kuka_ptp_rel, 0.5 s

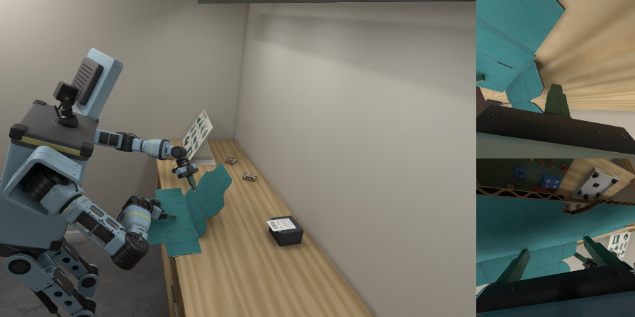R joints 70 28 -91 118 -6 -62 76, 447 21 870, 72 47 -52, -52 85 4, 104. L joints 75 40 -59 80 86 -56 -36, 615 181 898, 32 -59 -74, 88 48 0, 0. Torso joints 461. Base. Camera 283 -1270 1754, 33 85 -41, 94 -32 10

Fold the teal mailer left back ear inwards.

R: PTP_REL {A1 0.00, A2 0.09, A3 0.01, A4 -0.03, A5 0.02, A6 0.14, A7 0.03}
R: GRIP(104.6)
L: PTP_REL {A1 -3.11, A2 4.94, A3 -0.31, A4 13.59, A5 -5.15, A6 1.21, A7 10.17}
